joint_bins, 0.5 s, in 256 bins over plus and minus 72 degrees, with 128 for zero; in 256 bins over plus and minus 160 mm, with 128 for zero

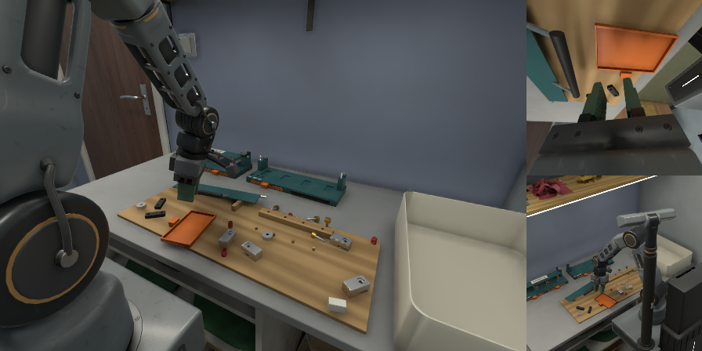R joints -13 16 125 18 44 61, 391 119 92, -11 20 -97, -88 -47 1, 29. Torso joints 438. Base. Camera 11 -287 377, 81 42 -41, 46 -89 1

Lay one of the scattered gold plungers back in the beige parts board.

148 149 98 126 159 82 79 128 128 128 128
